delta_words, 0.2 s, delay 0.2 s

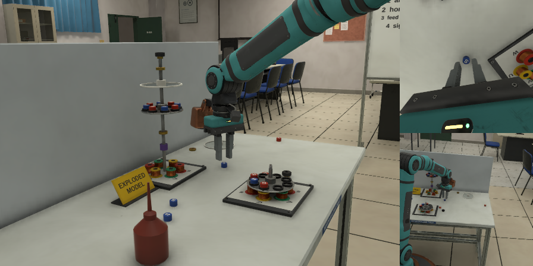R 66 321 1049, 0 100 0, -85 0 -52, 26. Camera 358, 0 23 97, 100 2 0

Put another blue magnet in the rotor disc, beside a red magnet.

R down 13 tipaway 0
